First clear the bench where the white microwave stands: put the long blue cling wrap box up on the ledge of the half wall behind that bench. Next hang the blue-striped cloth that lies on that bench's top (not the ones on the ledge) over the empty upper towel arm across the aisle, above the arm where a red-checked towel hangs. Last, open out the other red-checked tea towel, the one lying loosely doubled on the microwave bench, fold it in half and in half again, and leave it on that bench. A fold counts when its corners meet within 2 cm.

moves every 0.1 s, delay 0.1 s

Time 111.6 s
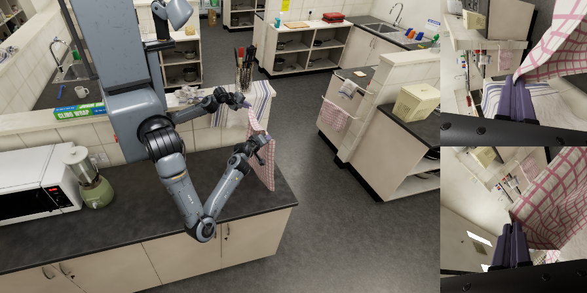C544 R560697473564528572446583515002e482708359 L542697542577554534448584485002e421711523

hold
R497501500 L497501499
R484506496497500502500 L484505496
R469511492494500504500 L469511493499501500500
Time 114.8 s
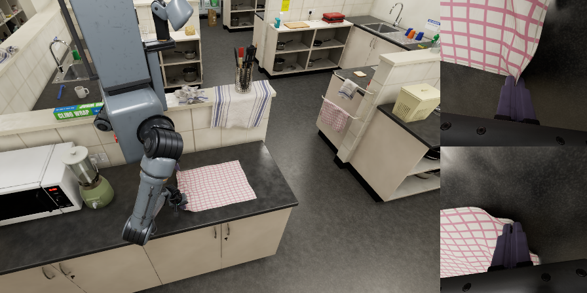C544 R445807441516596522406522476002e425706355 L425807514524597505406524476002e341698508

R490508497 L490509498
hold
R500501499
hold
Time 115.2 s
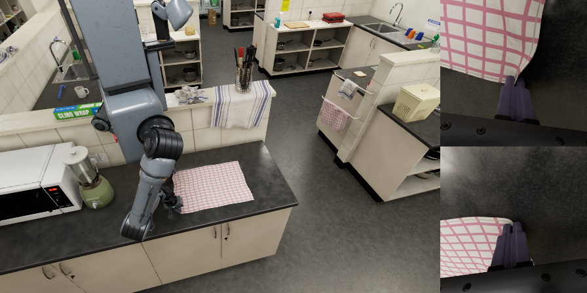C544 R440811439518597519405522477002e423707358 L420811512525597508407526476002e340697506

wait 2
R499500500500500500511 L499499500500500500511
R497499499500500500525 L497498499500500500525
R496499499 L496498499
R496498499500500500532 L496499499500500500538
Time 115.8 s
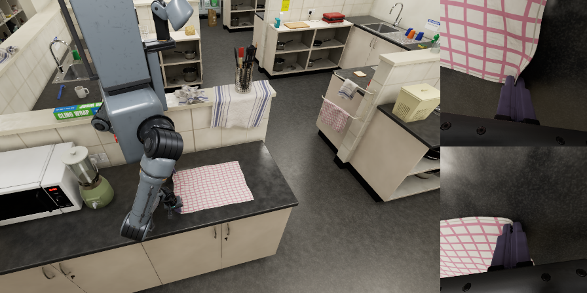C544 R439811439518597519405522477015e423706358 L419811512525597508407526475002e339696506

R497498499 L496499499
R497496499500500501505 L496496499500500501527
R499485498 L499485497e494493505
R505474497498500501504 L506474496499500502504
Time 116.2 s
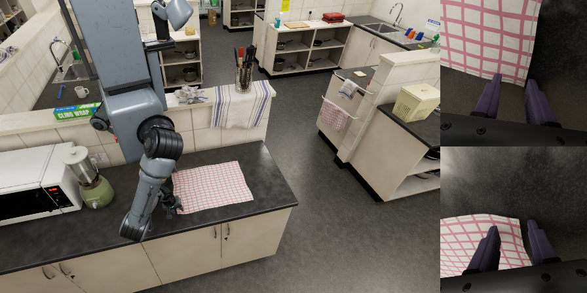C544 R438809438517597519405521477042e422705356 L418809512524597508407525475042e337694507

R523476498496500503500 L523476496498500505500
R541484500496500505504 L541484497498500506503
R552488499495500505500 L552487497498500506500
R550488499494500505504 L551488496498500507504
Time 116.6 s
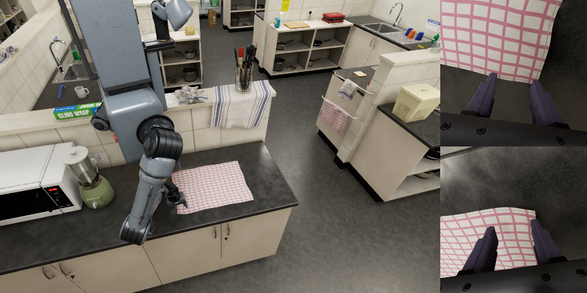C544 R450800438512598513404515476050e427707354 L430800510518598505405519475049e345701505

R549488500495500505500 L549489497498500508500
R549489500495500505503 L550489497498500507504
R546489499495500505500 L547489497498500507500
R543489500495500504500 L543489498498500506500
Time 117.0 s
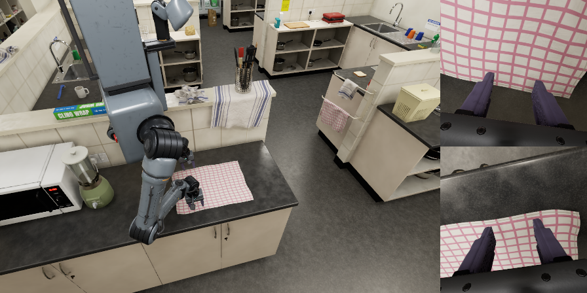C544 R471795438505600505404506474057e432711360 L452795509507600502404507474057e366713499

R534492499496500503500 L534491498499500505500
R524495499498500502500 L524494498499500504500
R511498500499500502500 L511498499
hold
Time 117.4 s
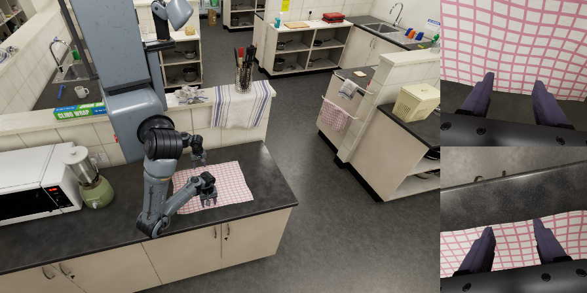C544 R484792438501600501403501474057e434713366 L465791509500600500403500474057e378717498

L499500500
hold
R501501501 L501502502
R505509507 L503510510
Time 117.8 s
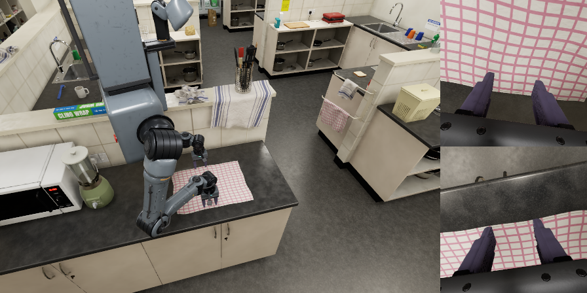C544 R485791438500600500403500474057e435714367 L466791508500600500403500474057e379717498

R510518514 L507518519
R514524520500499499500 L510524527500499500500
R515527522 L511527529e521503513
R512525519500499500500 L509525524
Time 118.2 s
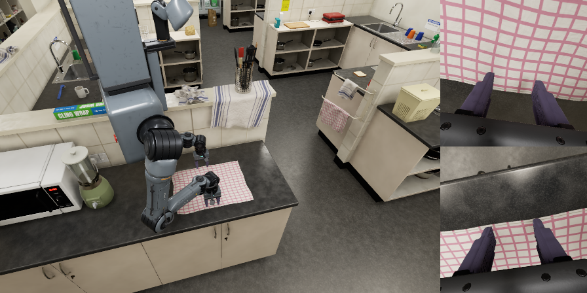C544 R489800444500600500404500473057e440717377 L469800517500600500404500473057e386718501

R509521515 L507520519500499500500
R506518508e504502518 L504517511
R503515504 L502515506
R500514501 L500514503
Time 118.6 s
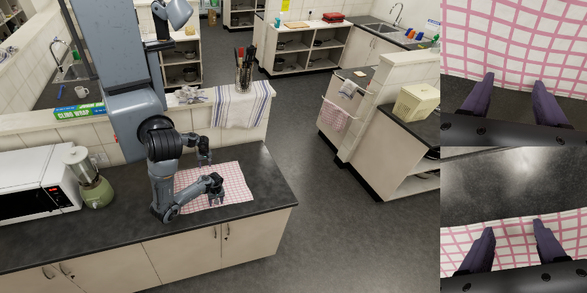C544 R493808450500600500404500473057e442718384 L472808524500600500404500473057e391719504

R500512500 L500512501
R501507500 L500507500
L499503500500500500503
hold
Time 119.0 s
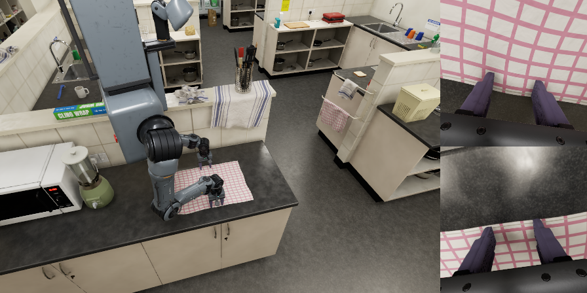C544 R493812450500600500404500473057e443718387 L472812525500600500404500473057e393719505

hold
hold
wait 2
R499504498500500500490 L498504499500500500490
R499504497500500500490 L498504498500500500490
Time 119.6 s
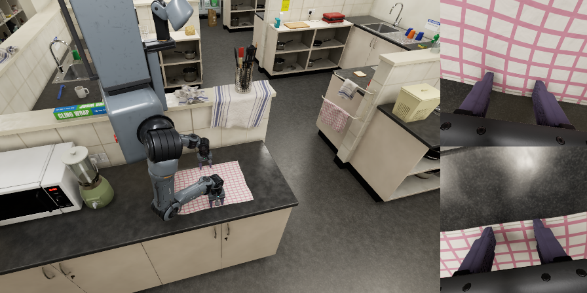C544 R493812450500600500404500473057e442718387 L472812525500600500404500473058e393719505

R500504497500500500490 L498504497500500500490
R500504496 L499504497
R499504496499500500490 L499504496
R499504495499500500490 L498504496500500500490
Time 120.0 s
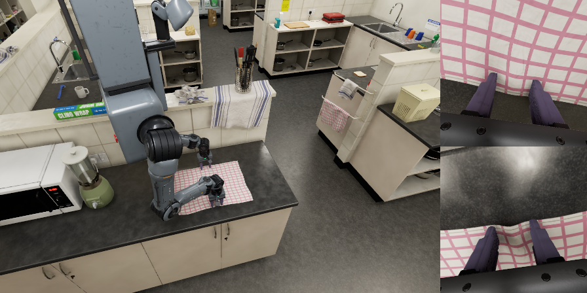C544 R494812450500600500404500472047e442718387 L472812525500600500404500472049e393719505

R499504495499500500490 L498504496500500500490
R499504494 L499504495500500500490
hold
R499504494500500500490 L498504495500500500490
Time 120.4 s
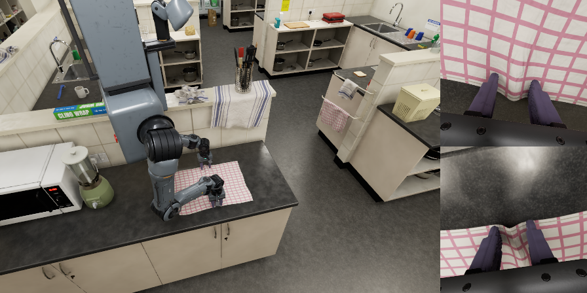C544 R494812450500600500404500472037e442718386 L473812524500600500404500472039e393719505

R499504495500500500490 L498504496500500500490
R499504496499500500490 L498504497500500500490
R499504497499500500490 L498504498500500500490
R499504497499500500490 L498504498500500500490
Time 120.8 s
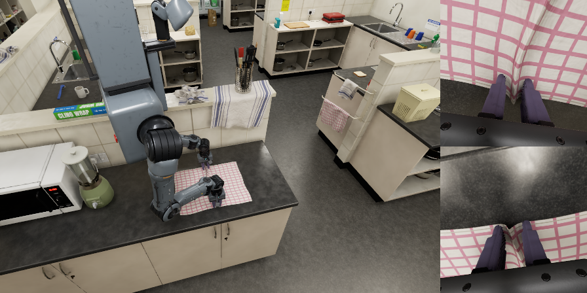C544 R494812449500600500404500472021e442718386 L473812524500600500404500472019e393719505

R498504497500500500490 L497504498500500500491
R498504497500500500491 L497504498500500500492
R498504497499500500495 L497504498500500501495
hold
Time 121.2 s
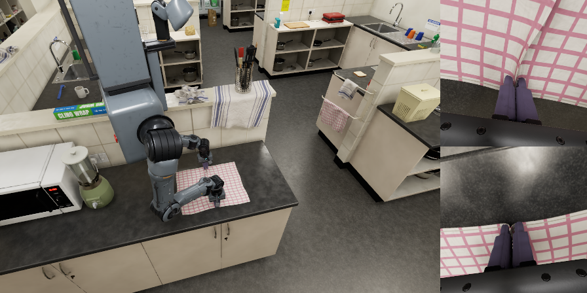C544 R494812449501600500404501472003e442718386 L473812524500600501404500472003e393719505

hold
R502491499501501499500 L501490500500500498500
R505477501503501497500 L505476501501500496500
R510467504504501495500 L510467504502500494500
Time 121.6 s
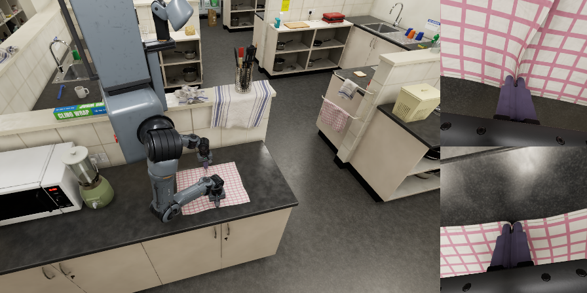C544 R495808449503600502404503473003e441718383 L474807524503600501404503472003e391719504

R514463506505501493500 L515463506502500492500
R521458508507501490500 L521458508503500489500
R525455509509501488500 L527455509504500487500e493498501
R528454511510501487500 L530453510504500486500e496499503
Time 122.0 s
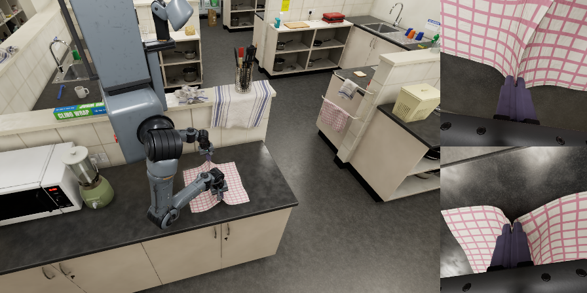C544 R503789452517598513405519476003e442717375 L483789527519598506406520473003e386718502

R529453512510501487500e504498488 L531452511504500485500e498499502
R530452511510501487500e506499489 L531453510504500485500e500500502
R529453511510501487500e509499489 L530453510504500485500e502500503
R528455510509501487500e511499491 L529455510504500485500e503500504
